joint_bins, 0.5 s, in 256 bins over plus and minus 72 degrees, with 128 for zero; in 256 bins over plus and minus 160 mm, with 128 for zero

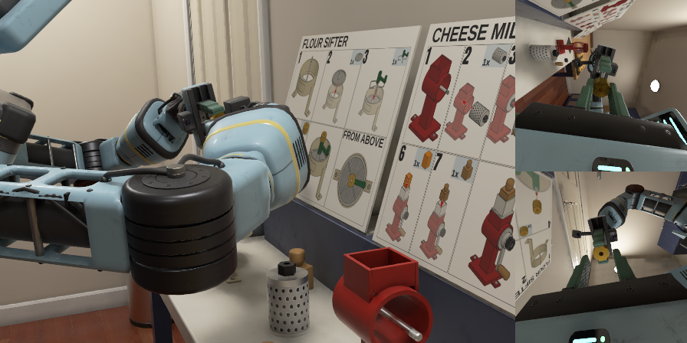R joints 114 46 -80 106 -13 31 -89, 499 -16 275, 0 100 0, -98 0 -21, 42. L joints 93 39 -51 107 -49 41 -149, 499 18 275, 1 -100 -1, -20 -1 98, 27. Torso joints 382. Base. Camera 207 -1016 388, 32 93 -19, 94 -33 -5

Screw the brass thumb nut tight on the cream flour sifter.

129 123 127 127 126 124 129 98 128 128 128 128 128 128 128 0 128 128 128 128
